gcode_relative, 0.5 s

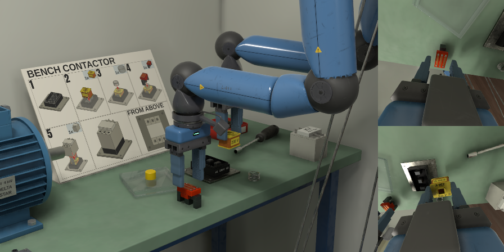R 417 12 95, 0 0 -100, 1 -100 0, 46. L 333 254 64, 0 0 -100, -6 -100 0, 50. Base. Camera -527 1154 559, 66 -69 -29, -73 -69 -1

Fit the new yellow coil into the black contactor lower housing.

T1 G91 G1 X7.2 Y60.1 Z-11.8 A0.0 B0.2 C-4.1 S41.4
